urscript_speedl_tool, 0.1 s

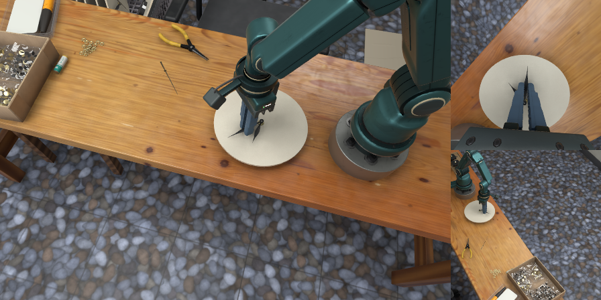R 65 539 332, 0 100 0, -46 0 89, 7. Camera 1293, 3 89 46, 100 -4 0

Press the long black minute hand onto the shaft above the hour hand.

speedl(in_tool([0.000, -0.011, -0.038, 0.03, 0.08, -0.32]), a=5)
rq_move(240)
